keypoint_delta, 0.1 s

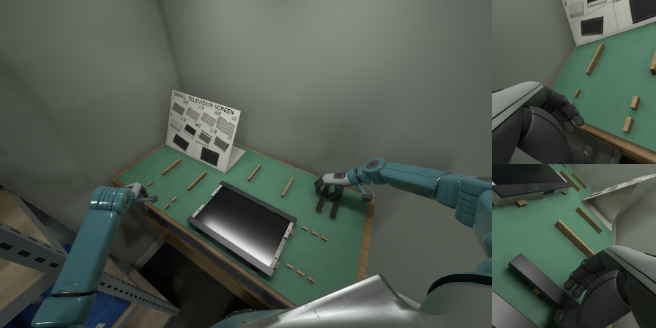R 335 629 442, -3 100 2, -85 -4 53, 28, tips 15 26 124, 24 68 125, 6 68 125. L -374 572 355, -2 100 4, 45 5 -89, 28, tips 15 -25 124, 24 -68 125, 7 -68 126. Base. Head -17 45. Camera 664, 0 71 70, 100 0 0

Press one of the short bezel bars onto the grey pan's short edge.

R500503499505500500497500505t500500500i500500500m500500500 L500500500502500495498499503t500500500i500499500m500500500 B500500500 E500500
